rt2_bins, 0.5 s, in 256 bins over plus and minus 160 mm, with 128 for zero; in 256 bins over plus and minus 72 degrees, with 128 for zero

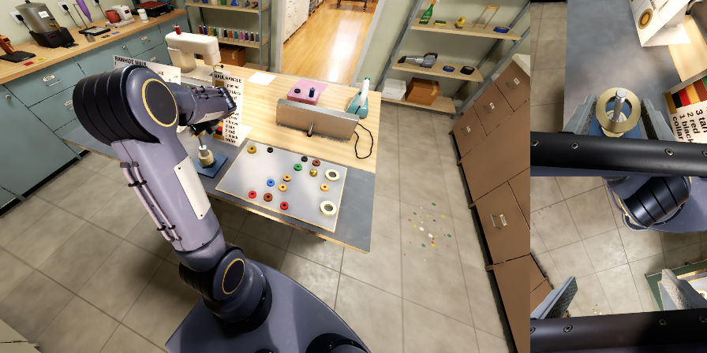R 179 -279 350, 0 0 -100, 0 100 0, 110. L 370 591 196, -1 71 -70, 100 2 0, 57. Camera 33 44 652, 51 36 -78, 57 -82 0

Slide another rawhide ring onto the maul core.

0 128 128 128 128 128 128 0 127 128 67 128 128 128 146
